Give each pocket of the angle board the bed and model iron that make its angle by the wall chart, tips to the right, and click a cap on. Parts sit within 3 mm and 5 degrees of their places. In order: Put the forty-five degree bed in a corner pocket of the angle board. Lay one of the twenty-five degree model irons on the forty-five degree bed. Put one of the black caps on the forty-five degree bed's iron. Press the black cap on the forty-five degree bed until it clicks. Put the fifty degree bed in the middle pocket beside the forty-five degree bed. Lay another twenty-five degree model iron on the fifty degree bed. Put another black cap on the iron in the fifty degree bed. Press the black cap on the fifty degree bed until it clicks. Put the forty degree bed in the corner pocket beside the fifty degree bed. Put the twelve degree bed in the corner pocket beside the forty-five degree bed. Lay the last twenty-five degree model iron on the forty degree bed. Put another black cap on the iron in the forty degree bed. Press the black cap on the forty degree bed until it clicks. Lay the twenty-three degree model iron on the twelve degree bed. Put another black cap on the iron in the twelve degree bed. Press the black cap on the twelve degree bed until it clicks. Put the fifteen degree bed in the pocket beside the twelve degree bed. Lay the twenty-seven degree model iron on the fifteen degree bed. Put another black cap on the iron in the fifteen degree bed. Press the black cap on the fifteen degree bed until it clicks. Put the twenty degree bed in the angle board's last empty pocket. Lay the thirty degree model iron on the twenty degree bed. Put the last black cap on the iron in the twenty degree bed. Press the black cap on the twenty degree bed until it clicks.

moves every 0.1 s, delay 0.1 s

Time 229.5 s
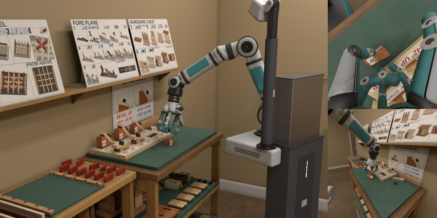C512 R507639757484595472412499547043t500461647i609465631m514520647r485520647l520506593e604530754

R500513498
R500519498499500500500
R500520499
R502517499
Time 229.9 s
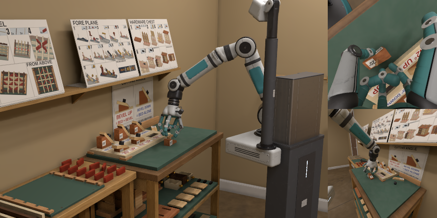C512 R506644756484594471412500547043t500461647i609465631m514520647r485520647l520506593e601531755

R504510499
R504504499
hold
hold
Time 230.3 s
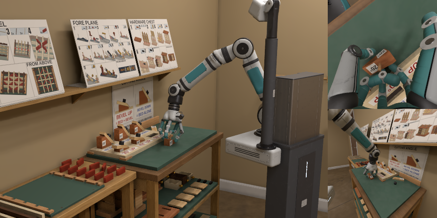C512 R507649756484594471412500547043t500461647i609465631m514520647r485520647l520506593e599532755

Rt500511500
Rt500513501
Rt500514500
Rt500509499
hold
